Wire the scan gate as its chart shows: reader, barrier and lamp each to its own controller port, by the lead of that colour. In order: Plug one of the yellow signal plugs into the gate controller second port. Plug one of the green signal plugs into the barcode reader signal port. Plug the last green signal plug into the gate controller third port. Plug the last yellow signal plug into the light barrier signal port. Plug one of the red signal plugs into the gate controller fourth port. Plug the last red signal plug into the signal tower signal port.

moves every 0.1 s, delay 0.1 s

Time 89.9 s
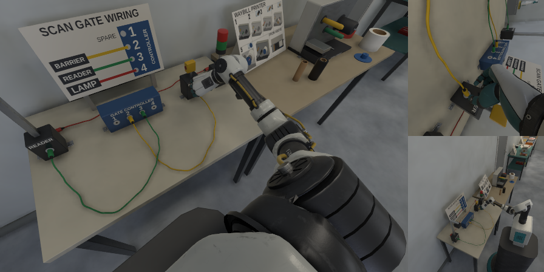C554 R498632405474571565416517449015t515526625i515569626m506543574r490540566l479539560e564602318 E460552

R487490485488514506500
R486490485488514507500
R486490485487514507500
R486491484487514507500
R487492484487515506500
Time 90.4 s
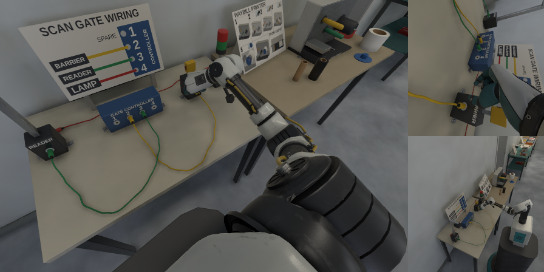C554 R492629397480582553405497470015t515526625i515569626m506543574r490540566l479539560e564604315 E460552

R486493484487515506500
R486492485487514507500
R486493485487514507500
R487493485488514507500
R487494485488515507500
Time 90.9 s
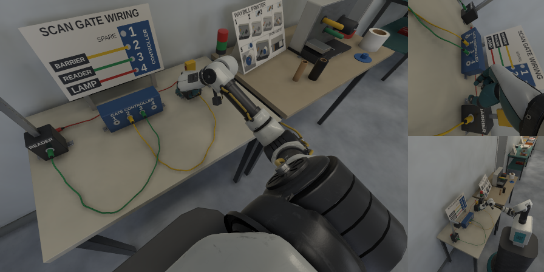C554 R485626390482591538402482497015t515526625i515569626m506543574r490540566l479539560e562608313 E460552

R487494485487515507500
R486494485487514506500
R487494485487514506500
R487494485487515506500
R487495484487515507500
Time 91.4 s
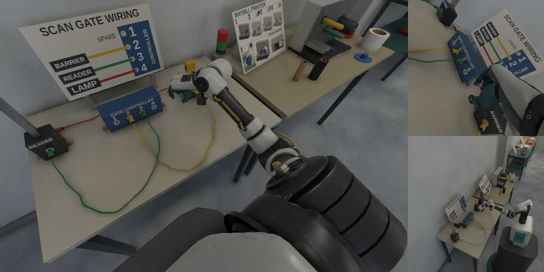C554 R479624382480596521407474527015t515526625i515569626m506543574r490540566l479539560e558613309 E460552

R487496484488514507500
R487496484488514507500
R488496485487515506500
R488497485487515506500
R487497485487514506500
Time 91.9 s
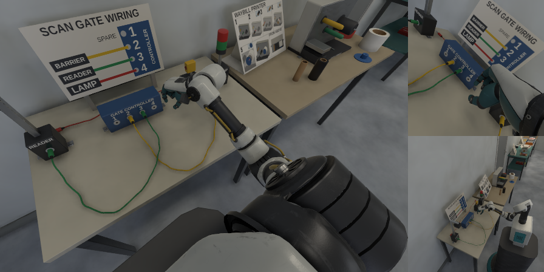C554 R472623374472596506421473556015t515526625i515569626m506543574r490540566l479539560e552619304 E460552

R487497485487514507500
R487497485487514507500
R488498484487515506500
R488499484487515506500
R487499484487515506500
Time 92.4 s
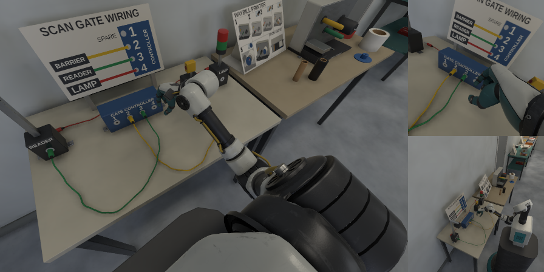C554 R466623367461592493442481579015t515526625i515569626m506543574r490540566l479539560e542624297 E460552

R488500484488514506500
R487499484488514507500
R489500485488513506500
R490500487489512505500
R492500489491510504500
